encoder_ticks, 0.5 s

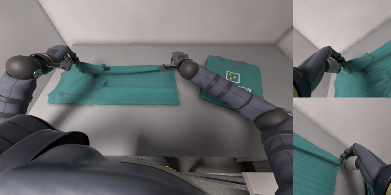R joints 63 22 -75 98 12 -64 64, 634 23 57, 41 11 -91, 87 26 42, 0, tips 13 56 118, 20 55 125, 2 57 125, -12 51 122, -27 53 109. L joints -27 48 46 136 40 -66 28, 426 471 137, 43 13 -89, -86 -25 -45, 0, tips 14 -51 120, 22 -54 126, 4 -51 124, -13 -47 122, -27 -49 109. Torso joints 593. Base. Head 17 57. Camera 117 21 491, 52 16 -84, 29 -96 0
2768,2293,1198,3161,2189,1321,2779,0,13,56,118,20,55,125,2,57,125,-12,51,122,-27,53,109,1746,2593,2573,3598,2500,1297,2361,0,14,-51,120,22,-54,126,4,-51,124,-13,-47,122,-27,-49,109,593,0,0,2048,2243,2701

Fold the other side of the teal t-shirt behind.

2752,2305,1195,3185,2173,1313,2788,0,19,76,105,20,36,115,5,46,120,-12,51,122,-27,53,109,1668,2497,2596,3645,2494,1315,2314,0,20,-76,104,19,-31,115,4,-44,120,-13,-47,122,-28,-50,109,593,0,0,2048,2241,2701
